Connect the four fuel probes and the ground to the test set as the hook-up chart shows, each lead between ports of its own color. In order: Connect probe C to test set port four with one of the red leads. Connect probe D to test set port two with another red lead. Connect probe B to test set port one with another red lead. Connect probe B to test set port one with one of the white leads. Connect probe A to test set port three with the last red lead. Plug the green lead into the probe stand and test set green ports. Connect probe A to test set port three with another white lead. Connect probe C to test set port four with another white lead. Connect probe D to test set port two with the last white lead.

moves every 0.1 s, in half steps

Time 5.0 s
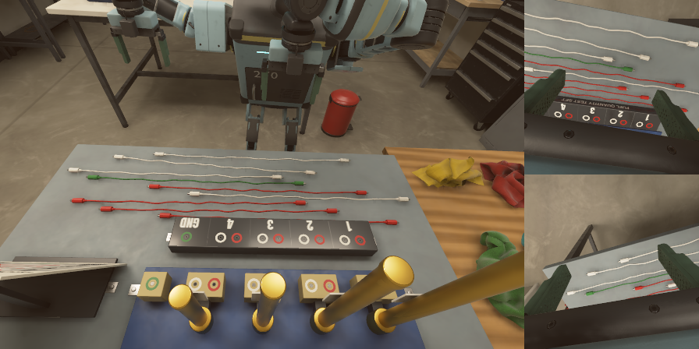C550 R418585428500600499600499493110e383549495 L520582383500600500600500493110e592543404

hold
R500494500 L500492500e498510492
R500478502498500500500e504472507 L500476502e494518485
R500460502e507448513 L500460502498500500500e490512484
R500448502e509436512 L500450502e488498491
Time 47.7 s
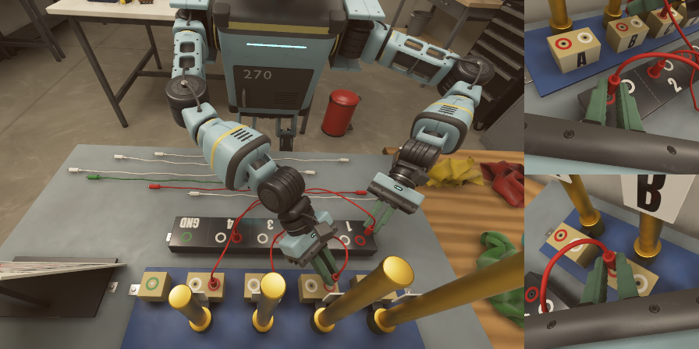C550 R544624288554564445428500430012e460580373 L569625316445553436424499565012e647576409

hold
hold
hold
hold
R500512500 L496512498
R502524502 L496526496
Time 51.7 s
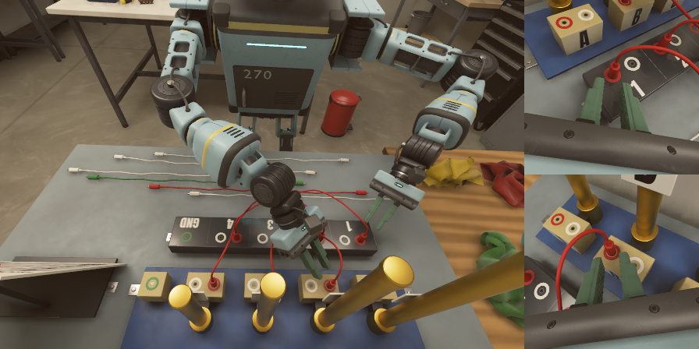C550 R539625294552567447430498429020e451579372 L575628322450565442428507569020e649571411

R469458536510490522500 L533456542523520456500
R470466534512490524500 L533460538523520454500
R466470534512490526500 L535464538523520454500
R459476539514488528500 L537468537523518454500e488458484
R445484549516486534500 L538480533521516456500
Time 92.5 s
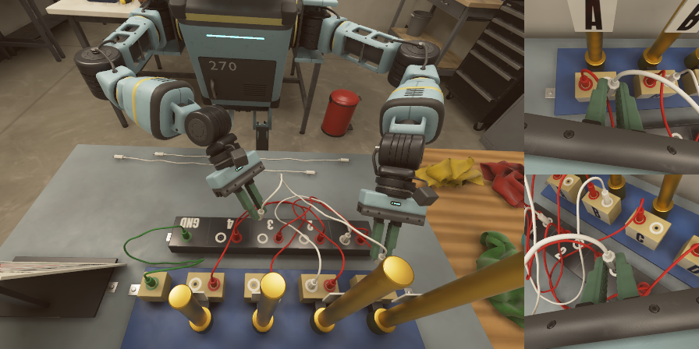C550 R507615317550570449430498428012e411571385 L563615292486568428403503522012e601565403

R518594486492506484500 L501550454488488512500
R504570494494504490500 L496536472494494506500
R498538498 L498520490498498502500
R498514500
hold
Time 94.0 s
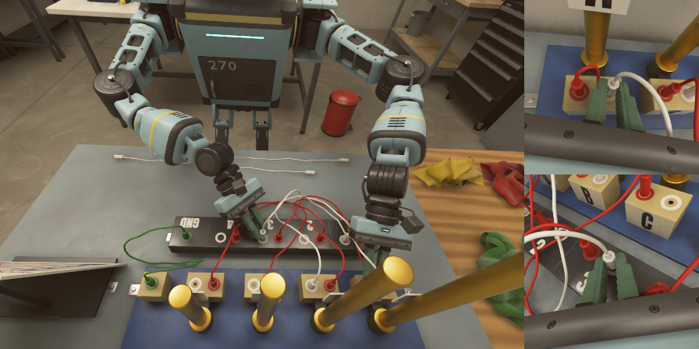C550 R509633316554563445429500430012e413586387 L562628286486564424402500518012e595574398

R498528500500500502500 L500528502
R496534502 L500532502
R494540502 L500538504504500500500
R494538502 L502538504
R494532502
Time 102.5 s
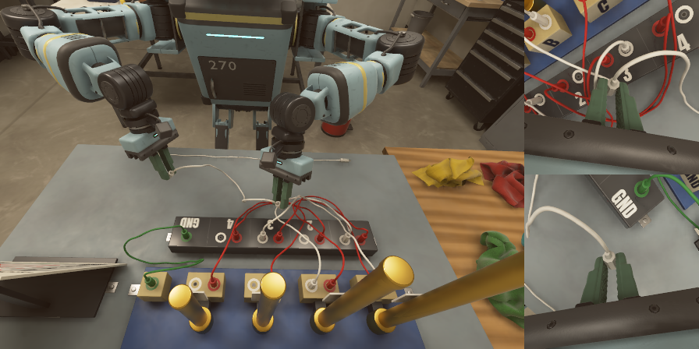C550 R451614343521595477455488412012e375557399 L514616324494590457425525562012e580557390

R595474417481514460500 L461480405472474534500
R595478417481514460500e548522471 L461482405472474534500e468520484
R591492419481516460500e550530471 L463488403473472536500
R585512423481516460500e544546477 L463502405472474534500
R559556443484514464500e526566488 L469526416476478528500
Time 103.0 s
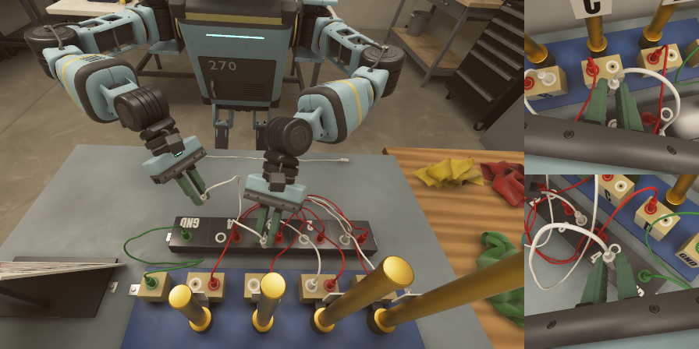C550 R476610322548577459440495420012e387565391 L504612298481573434407508536012e571564386

R532590470486510470500e504576500 L477548436482484520500
R512590488490506478500e496568506 L485548458488490514500
R504566496492504488500 L490536478492494508500
R502536500496502494500 L496518490
hold
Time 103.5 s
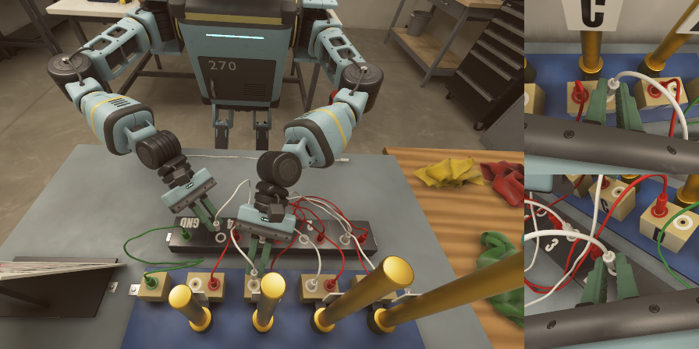C550 R481627318558564450435500424012e388579392 L500622288479564426404500527012e563574384

hold
hold
hold
R502514496 L502514498
R504524494 L502526496
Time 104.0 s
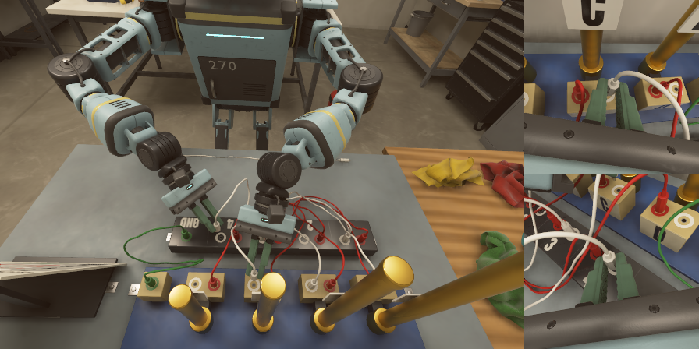C550 R481628317558564450435500424012e388580392 L500623288479564426404500527012e563574384

R506528496 L500530498
R502522496500502502500 L500524498
R500520498 L500520498
R502520498 L498518498
R502522500 L498522500
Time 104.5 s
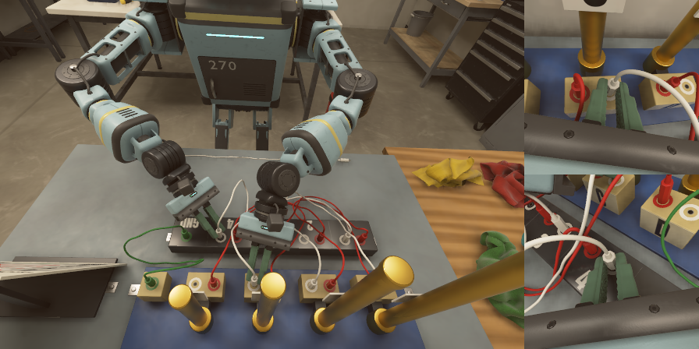C550 R482634316558564449435500424012e391583391 L500628287479563425404500527012e561578384

R498530502 L500530502
R496534502 L502534504
R494538502 L502538506
R494536502 L502538504
L502532504
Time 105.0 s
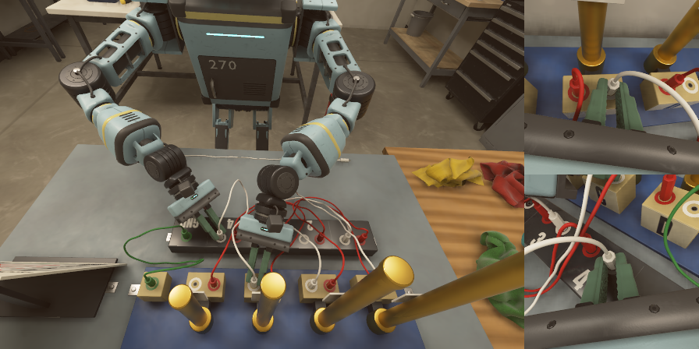C550 R483636316559562448435499424012e391585392 L500630287479561424404500527012e561580385

hold
hold
R494514502 L502516504
R494500502 L502502504
R494498504 L502498504508500498500
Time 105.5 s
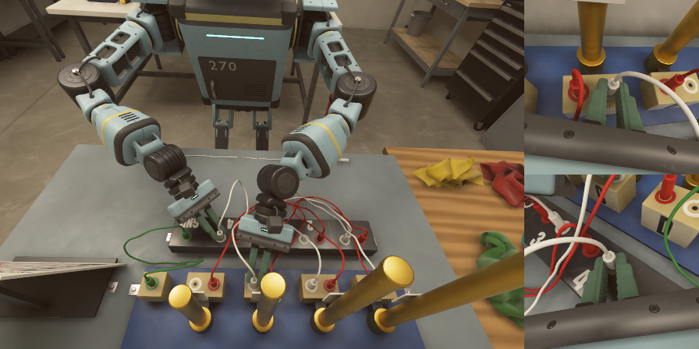C550 R483636316559564450435500424012e391585392 L500630287479563425404500527012e561579385

R494496504
hold
hold
R500498502500500500500 L500498502500500500500
hold
hold
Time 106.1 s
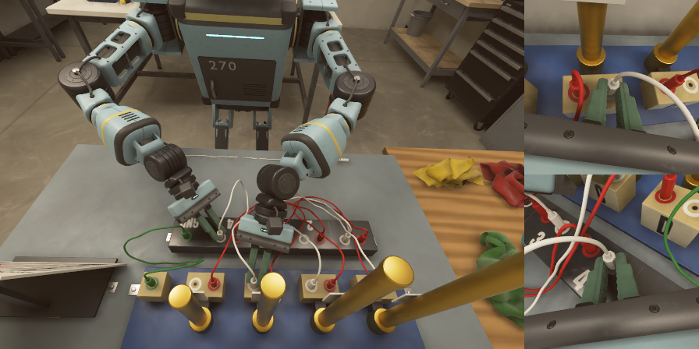C550 R483636316558564450435500424012e391585391 L500630287479564426404500527012e561579385

hold
R500500500 L500500500
hold
hold
hold
R500500500500500500510 L500500500500500500510
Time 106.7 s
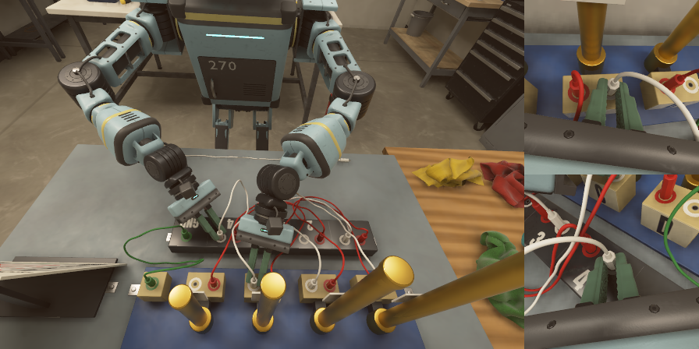C550 R483636316558564450435500424012e391584391 L500630287479564426404500527012e561579385

R500500500500500500508 L500500500500500500508
hold
hold
hold
hold
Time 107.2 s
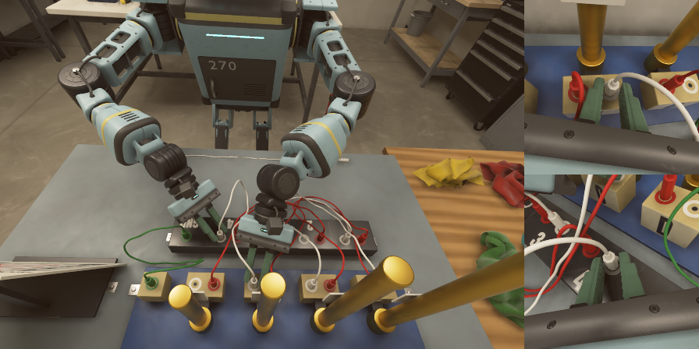C550 R483635316558564450435500424020e391584391 L500630286479564426404500527020e561579384

R496496504 L502496506
R478478520502498504500 L508480528
R458456535504496508500 L515460550504500496500
R447434545508492522500 L519446566510508488500
R445426553514486536500 L519442572516514482500
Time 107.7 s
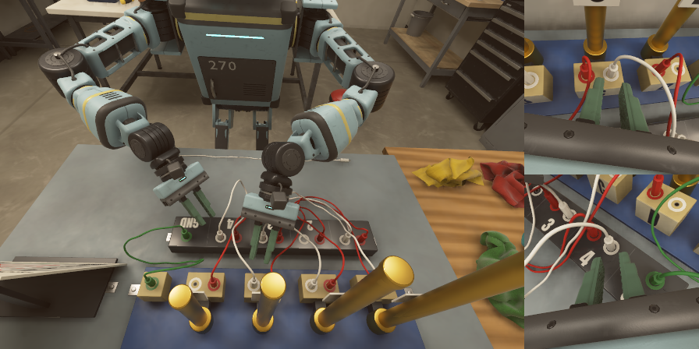C550 R473625324552572455438495422020e383577394 L503620298480568430405504531020e570573386

R445432559519484544500 L525452574520518476500
R445448563521482546500 L533468576524522472500e536442513
R449468565519484544500 L549482583528526466500
R451486567519484542500e496450506 L561494591529528464500
R453500569517486540500e498456506 L571506597531528464500
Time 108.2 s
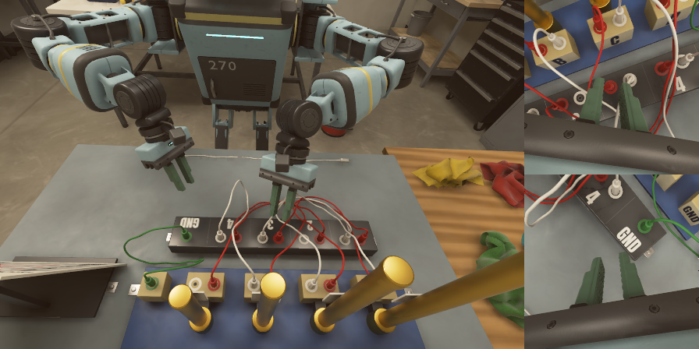C550 R459615340524593473454486412020e379560395 L515614320489586450418521553020e582559391

R453506571517486538500 L575512599531530462500
R453510573517486536500 L577512599531530462500
R451512573516486536500 L577514601531528462500
R451510573515488538500 L579512599531528462500
R451510573517488538500 L579512599531530462500e532478528
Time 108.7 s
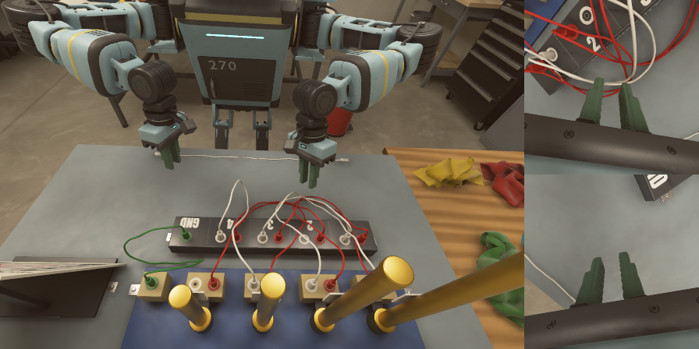C550 R446617359494599486470485406020e378553397 L536617346511596474445528578020e594554399

R453510573517486536500 L581510599531530462500
R453512571517486536500 L581510599531528460500
R453516569514488536500e510484498 L581514599531528460500
R455522569514488536500e516488494 L581520597531528462500
R453534571517486538500 L579532595529528464500
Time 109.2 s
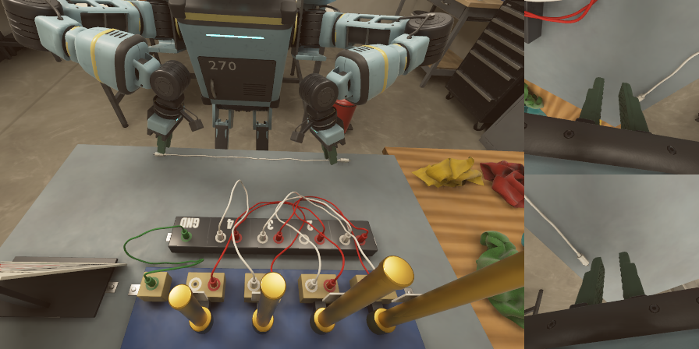C550 R433622377464593496486490402020e380549397 L557621371540591492476519595020e602551406

R449544573517486540500 L577546593529526464500e520512516
R451554569515486540500 L575556589527526464500
R457558561514488536500 L569558581526524468500
R469550548512492528500 L553550563520518476500
R480532530506494518500 L535532542514512484500
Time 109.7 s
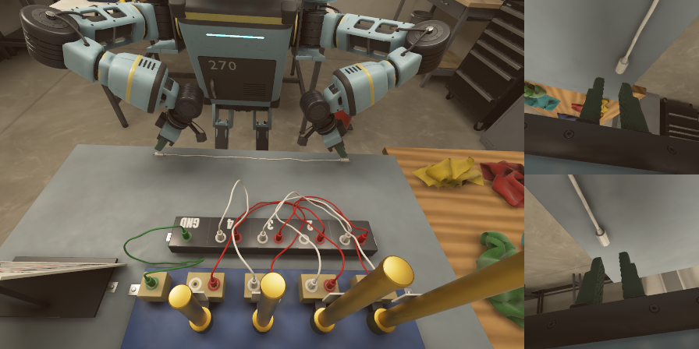C550 R422635392437578500498499400020e387556392 L574635391562578499500502600020e607557409

R488516516 L518514522
R496506506502498502500 L506504506502500496500
L500500500
L498502500500500500500
L500500500
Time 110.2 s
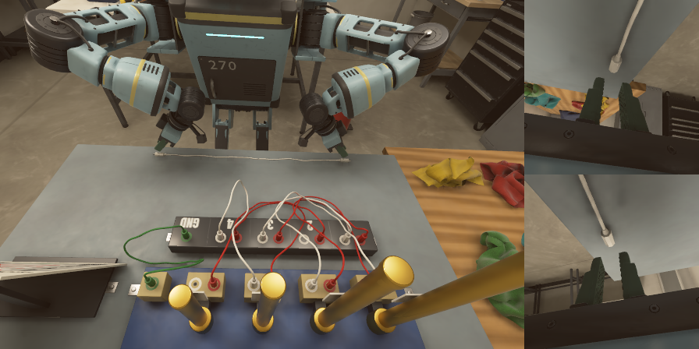C550 R421636394435576500499500400020e388557392 L576636393564576499501500600020e607559409

hold
R494510500 L504512500
R486528500 L512530502
R484540500 L516540502500498500500
R488538500 L512538502
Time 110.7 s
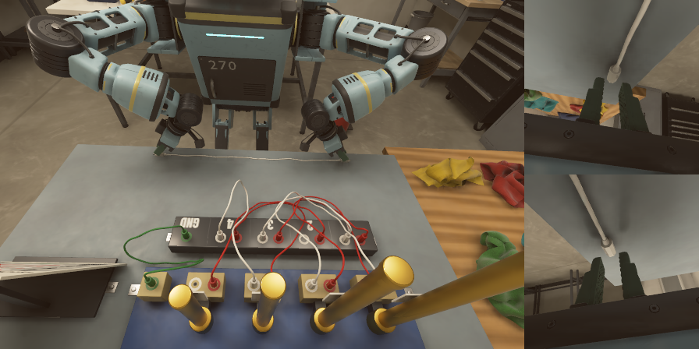C550 R419642394436577500499500400020e387560392 L578642393564577500500500600020e608561410

R494530500 L506532500
R496524500 L502524500
R498516500 L500514500
L500506500
hold
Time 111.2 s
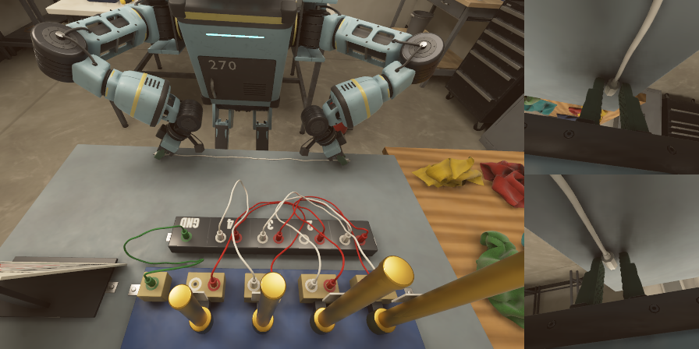C550 R418646394436577500499499400020e387564392 L579646393564576500500501600020e607564409

R502502500500498500480 L500504500502500500480
hold
hold
hold
hold
hold
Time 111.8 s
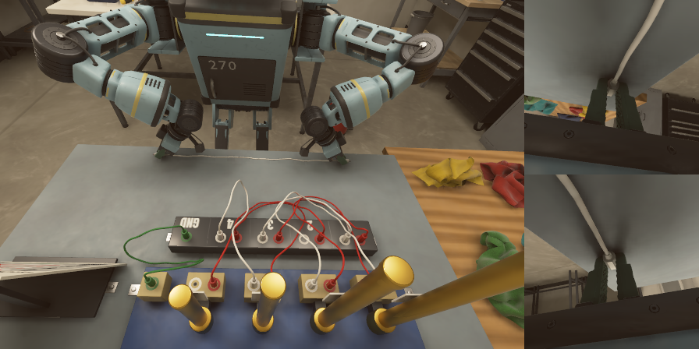C550 R418646394435576500500499400012e387564391 L579646393565576500500501600012e607564409

R514474500498504490500 L488474504494492510500e512480514
R528442498494508482500e478456512 L472444502488486520500e522466528
R540416485488512472500e470440520 L458418487478478528500e527458540
R550414467486514466500e466444526 L448412473474474534500e522462536
R553432433483518460500e466464526 L445428447472472536500e516470524
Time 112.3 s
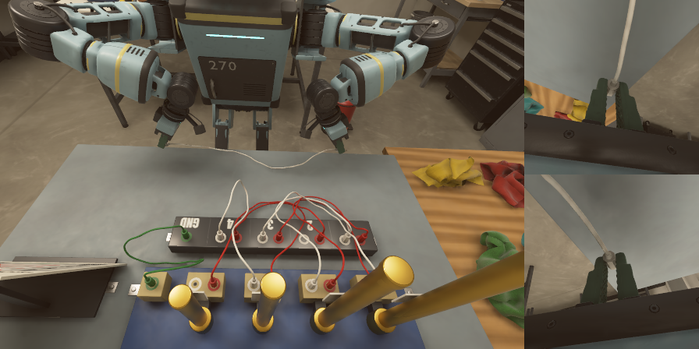C550 R428629389454589497490492401012e381553395 L569629389546589495481515597012e612556416

R553454399481520456500e470486520 L447450427472472536500e504482510
R550470379481518454500e480504512 L451468411472472536500e498488498
R550478373479518454500e486510506 L451474407471474536500
R548480373479518456500e494516500 L453474405471474536500
R546480373477518456500e500520496 L453474405471474536500
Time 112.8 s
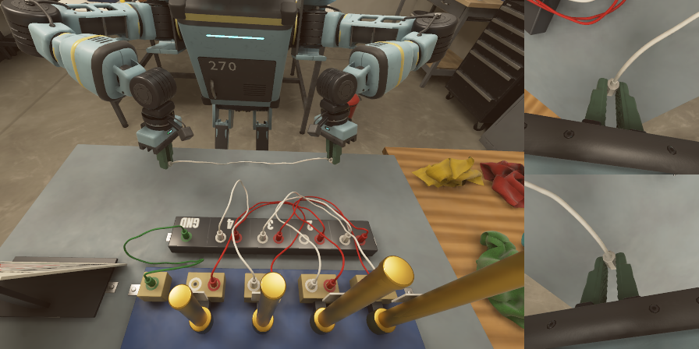C550 R442621357492599487467485407012e377553398 L556620366517596480450526583012e611553415

R546480371477518456500e506526492 L453474403472474534500
R546482371479518456500e516528486 L453474403472474534500
R546478371479520454500 L453472401471472536500
R546478371479520454500 L453474403471472536500
R546476371477518456500 L455474405470474534500
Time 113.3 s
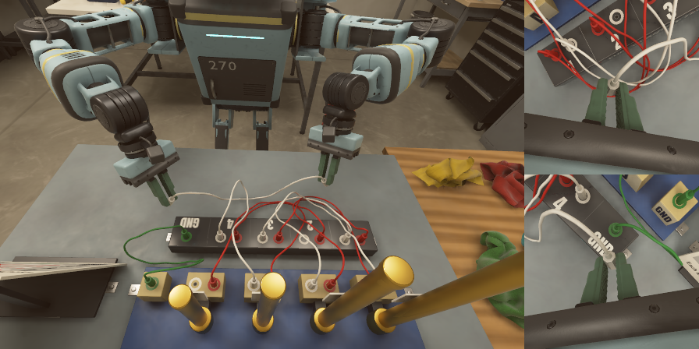C550 R455615323528591468446488417012e381561394 L543612340494590458423523560012e607555410

R546478371477518456500 L455474405470474534500
R546486373479520456500 L457484407471474536500
R546498377479520458500 L461502413471472536500e478526474
R545528399482516466500 L473542432470472534500
R539556427486512474500 L481576454472476530500
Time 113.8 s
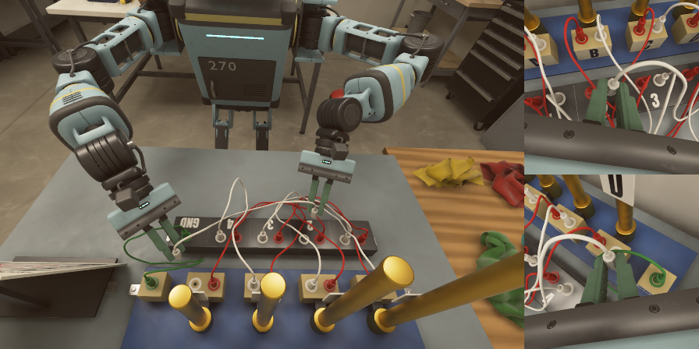C550 R467615293551569449431498428012e397573388 L533614318481572434406507534012e602561404

R529562456492508482500 L490584476478482524500
R520550478494506490500 L494564492486490516500
R510528492 L498536500492496508500
R504512500 L500514502498498502500
hold
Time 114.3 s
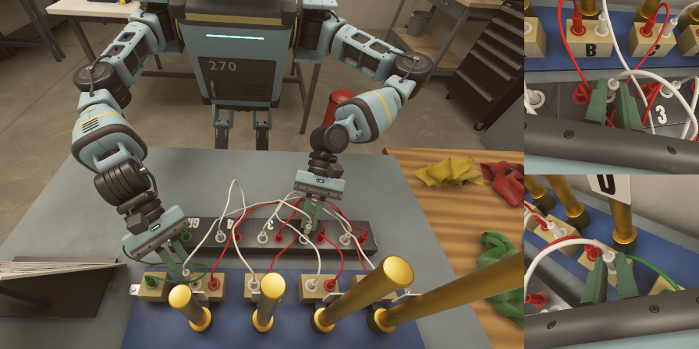C550 R471623289554564445428500430012e404582387 L532625316479564426404500527012e602574404

hold
hold
hold
hold
R500510502 L498506498
R498520504 L498512496
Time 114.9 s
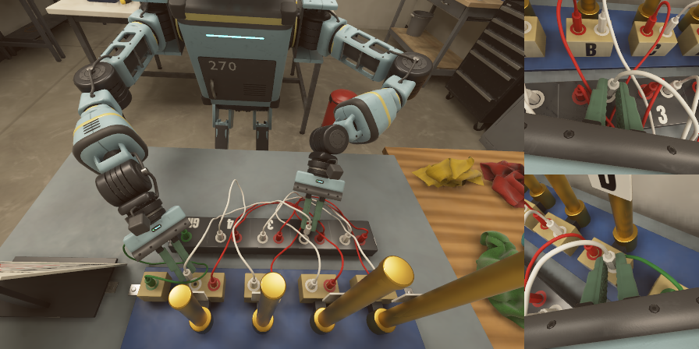C550 R471625289554564445428500430012e404582387 L532626316479564426404500527012e602574404

R498524502 L500514496
R502518498 L500514498
R510510494 L500514500e496502498
R512506492 L500512500e496502498
R510506494 L500512500e498502498
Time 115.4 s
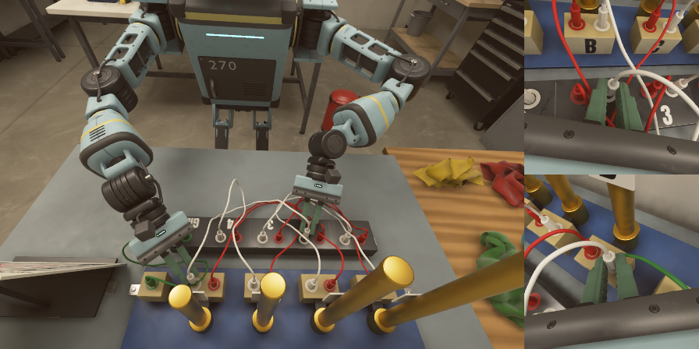C550 R473628288554564445428500430012e407584387 L531629315479564426404500527012e601575403

R504510496 L500516500
R502512496 L500514498
R502516498 L500514496
R500524500 L500522500
R498530502 L502528502
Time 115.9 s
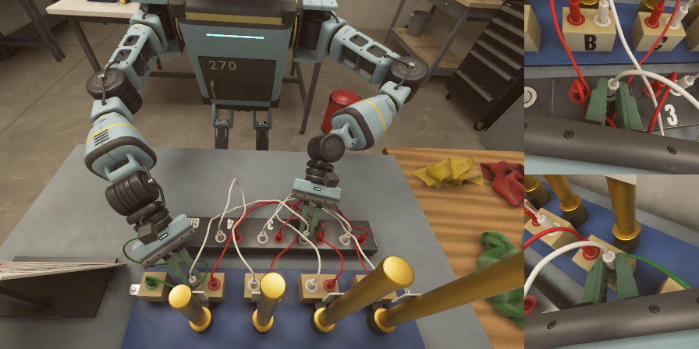C550 R473630288554562444428500430012e410586387 L531632315479563425404500527012e600577403

R496536502 L502536502
R496540502 L502540502504500498500
R496536502 L502536504
L502532504
hold
hold
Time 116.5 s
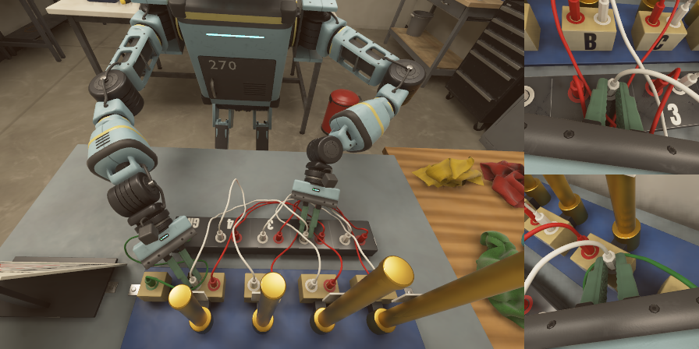C550 R473631287555561443428500430012e410588387 L531633315479561424404501527012e600579403

R496516502 L502516502
R496500502 L502500502
R496496504 L502498504
L502496504
hold
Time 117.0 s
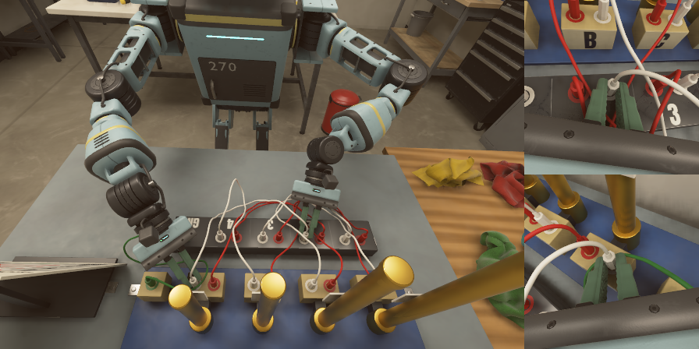C550 R473632287554564445428500430012e409586387 L531633315479564426404500527012e600578403

hold
R500498502500500500500 L500498502500500500500
hold
hold
hold
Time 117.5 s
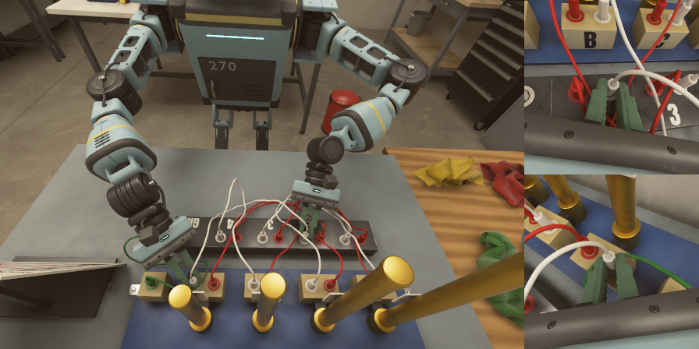C550 R473631287554564445428500430012e410586387 L531633315479564426404500527012e600578403

R500500500 L500500500
hold
hold
hold
R500500500500500500510 L500500500500500500510
R500500500500500500508 L500500500500500500508
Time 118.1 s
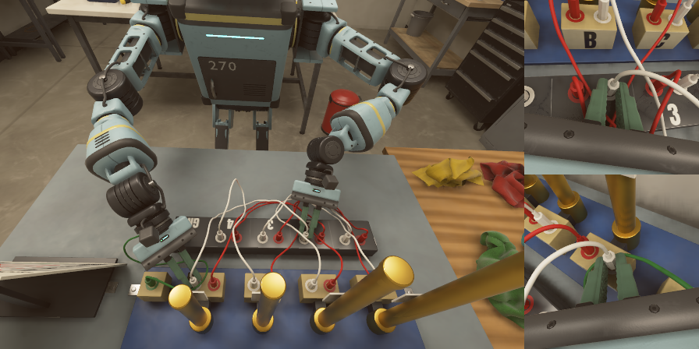C550 R473631287554564445428500430016e410586387 L531633315479564426404500527015e600578403

hold
hold
R496496504 L502498506
R480476520 L508476528
R461454539 L515454552498500500500
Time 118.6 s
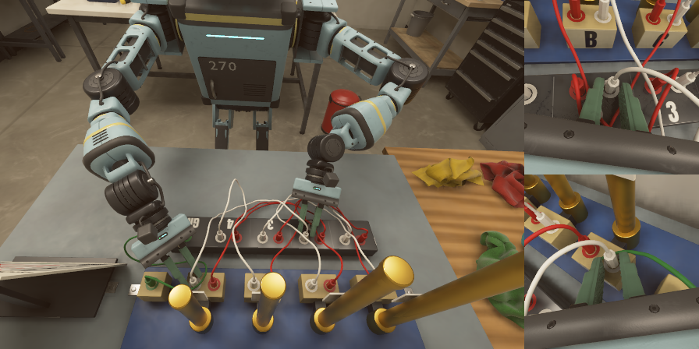C550 R472629289554564445428500430020e405585387 L532631317479564426404500527020e602577404

R449438551498506498500 L519436566492502502500
R449436557494512496503 L521430572490506504503e557474559
R459446567492516494500 L533438562490506504500
R473460578492518494500 L545454547490506504500
R483470586492518494505 L555466539488506504505
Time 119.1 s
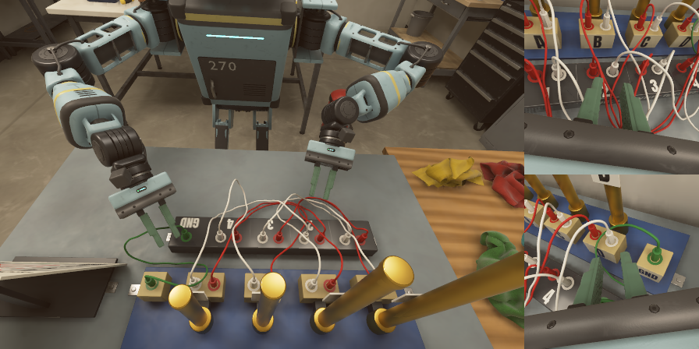C550 R460615305548559435421498439023e378575396 L540615334475557422405500531023e616572420

R491480598492520492500 L566474531488508504500
R496488612490522492505 L578482527488508504505
R500488620488524492500 L586486525488506504500
R500486620488524492500 L586488525488506504500
R499490598490520494500e482530524 L572490521490506504500
